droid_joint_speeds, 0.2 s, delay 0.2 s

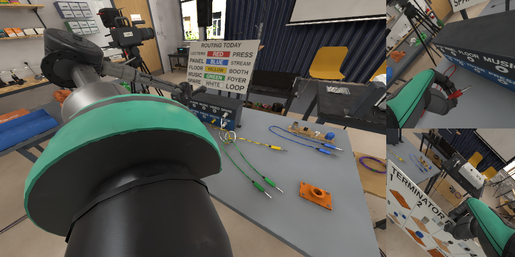R joints 137 45 -123 54 -42 80 141, 582 -330 372, -6 0 -100, 71 70 -4, 0, tips 15 40 125, 21 53 126, 4 51 123, -13 47 122, -27 49 108. L joints 52 125 -79 114 59 -61 111, 211 674 74, 4 2 -100, 16 -99 -1, 9, tips 15 -35 124, 24 -59 125, 7 -59 125, -10 -43 56, -22 -42 51. Torso joints 275. Base. Head 69 37. Camera 72 81 480, 23 74 -63, 93 -36 -9

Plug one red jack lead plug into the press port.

[0.00, 0.00, 0.00, -0.01, 0.00, 0.00, 0.00, 1.00, 0.000, 0.000, 0.000, 0.000, 0.000, 0.000, 0.000, 0.000, 0.000, 0.000, 0.000, 0.000, 0.000, 0.000, 0.000, -0.04, -0.50, 0.22, -0.07, 0.13, -0.71, 0.78, 1.00, 0.000, 0.000, 0.000, 0.000, 0.000, 0.000, 0.000, 0.000, 0.000, 0.000, 0.000, 0.000, 0.000, 0.000, 0.000, 0.000, 0.000, 0.000, 0.00, 0.00, 0.00]
